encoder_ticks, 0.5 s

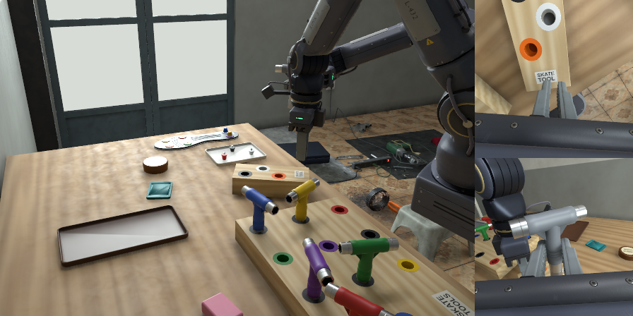R joints -13 79 26 54 45 64 67, 494 264 984, -38 92 -10, 92 38 0, 20. L joints 21 24 5 117 -36 39 50, 379 318 853, 0 0 -100, 62 -78 0, 9. Torso joints 496. Camera -335 936 1264, 78 -48 -41, -52 -85 1
1905,2949,2347,2666,2560,2779,2809,20,2292,2318,2107,3383,1641,2487,2616,9,496

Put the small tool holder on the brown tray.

1905,2948,2347,2666,2560,2779,2809,0,2309,2342,2066,3347,1667,2471,2691,85,496
